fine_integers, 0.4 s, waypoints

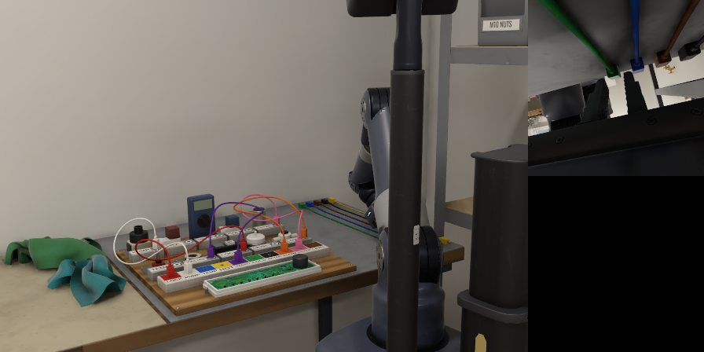R 296 -267 26, -81 10 -57, -12 -99 0, 23. Base. Camera -724 911 547, 79 -57 -22, -59 -81 -3
29563,-26741,2599,-27320,1549,14221,2283,0,0,0

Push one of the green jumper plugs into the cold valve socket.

29510,-26755,1702,-27313,1699,14176,2283,-17,30,0
